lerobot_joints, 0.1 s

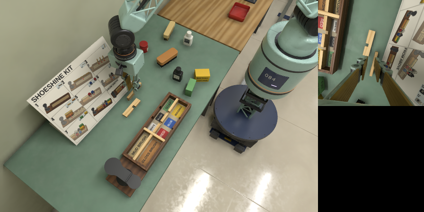R joints 43 46 96 1 38 -50, 638 -554 923, 1 1 -100, 11 -99 -1, 24. Torso joints 155. Camera 1062 -119 1814, -40 -27 -88, -55 83 0
{"j1.pos": 42.6, "j2.pos": 45.9, "j3.pos": 95.9, "j4.pos": 1.3, "j5.pos": 38.5, "j6.pos": -49.8, "grip.pos": 14, "t1.pos": 155.0}

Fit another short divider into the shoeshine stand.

{"j1.pos": 43.7, "j2.pos": 47.2, "j3.pos": 95.9, "j4.pos": 0.3, "j5.pos": 36.7, "j6.pos": -45.1, "grip.pos": 14, "t1.pos": 155.0}
